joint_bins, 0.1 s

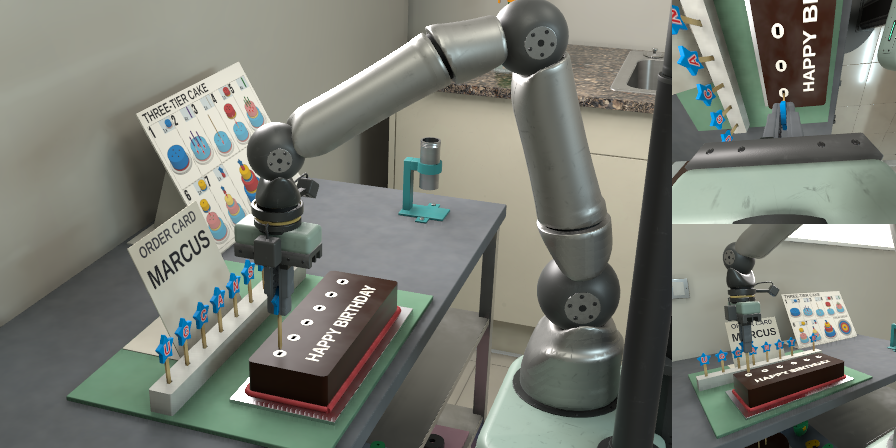R joints -15 9 14 110 -3 61 -59, 419 204 1028, 0 0 -100, -100 0 0, 7. Torso joints 473. Camera -115 1374 1688, 33 -86 -39, -93 -36 0

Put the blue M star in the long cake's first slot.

128 128 128 129 128 127 128 19 128
